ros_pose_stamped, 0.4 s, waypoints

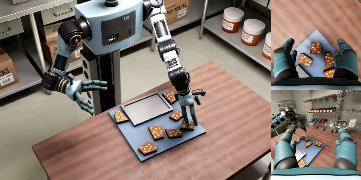R 439 -308 268, 81 58 -7, 58 -81 -10, 112, tips 19 -66 131, 19 66 131, -19 66 131, -19 -66 131. L 624 70 113, 30 27 -91, 67 -74 0, 110, tips 19 63 131, 19 -64 131, -19 -64 131, -19 63 131. Base. Camera 1332 -731 1236, -60 41 -69, 56 83 1
right_pose: {position: {x: 0.4392, y: -0.3080, z: 0.2677}, orientation: {x: -0.707, y: -0.188, z: -0.636, w: 0.243}}
right_gripper: {position: 0.1117}
right_thumb: {thumb_x: 0.0186, thumb_y: -0.0658, thumb_z: 0.1312}
right_index: {index_x: 0.0186, index_y: 0.0657, index_z: 0.1312}
right_middle: {middle_x: -0.0186, middle_y: 0.0657, middle_z: 0.1312}
right_ring: {ring_x: -0.0186, ring_y: -0.0657, ring_z: 0.1312}
left_pose: {position: {x: 0.6244, y: 0.0700, z: 0.1126}, orientation: {x: -0.913, y: -0.353, z: -0.193, w: 0.074}}
left_gripper: {position: 0.1103}
left_thumb: {thumb_x: 0.0186, thumb_y: 0.0630, thumb_z: 0.1313}
left_index: {index_x: 0.0186, index_y: -0.0635, index_z: 0.1313}
left_middle: {middle_x: -0.0186, middle_y: -0.0635, middle_z: 0.1313}
left_ring: {ring_x: -0.0186, ring_y: 0.0635, ring_z: 0.1313}
base: {forward: 0.0000, left: 0.0000, turn_left: 0.000}

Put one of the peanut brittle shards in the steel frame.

right_pose: {position: {x: 0.4393, y: -0.3079, z: 0.2677}, orientation: {x: -0.708, y: -0.189, z: -0.636, w: 0.243}}
left_pose: {position: {x: 0.6245, y: 0.0699, z: 0.0697}, orientation: {x: -0.913, y: -0.353, z: -0.193, w: 0.074}}
left_gripper: {position: 0.0736}
left_thumb: {thumb_x: 0.0186, thumb_y: 0.0432, thumb_z: 0.1314}
left_index: {index_x: 0.0186, index_y: -0.0442, index_z: 0.1314}
left_middle: {middle_x: -0.0186, middle_y: -0.0442, middle_z: 0.1314}
left_ring: {ring_x: -0.0186, ring_y: 0.0442, ring_z: 0.1314}
base: {forward: -0.0001, left: -0.0001, turn_left: 0.000}
